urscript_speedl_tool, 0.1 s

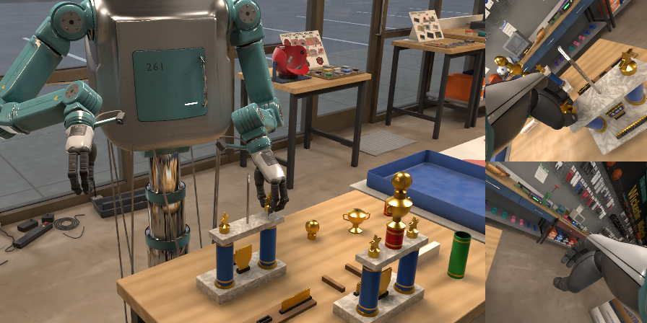R -326 460 1023, 11 94 -32, 4 -33 -94, 34, tips 15 22 124, 21 71 125, 4 72 125. L 72 578 1184, 0 100 0, -62 0 78, 18, tips 15 -27 124, 21 -60 125, 4 -62 125. Base. Camera 781, 0 36 93, 100 -1 0

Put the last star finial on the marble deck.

speedl(in_tool([0.000, 0.000, 0.000, 0.00, 0.00, 0.00]), a=5) # right
rq_move(165) # right
set_thumb([0.000, 0.000, 0.000]) # right
set_index([0.000, 0.000, 0.000]) # right
set_middle([0.000, 0.000, 0.000]) # right
speedl(in_tool([0.003, 0.001, 0.022, 0.00, 0.00, 0.00]), a=5) # left
rq_move(246) # left
set_thumb([0.000, 0.000, 0.000]) # left
set_index([0.000, 0.000, 0.000]) # left
set_middle([0.000, 0.000, 0.000]) # left
set_base([0.000, 0.000, 0.00])
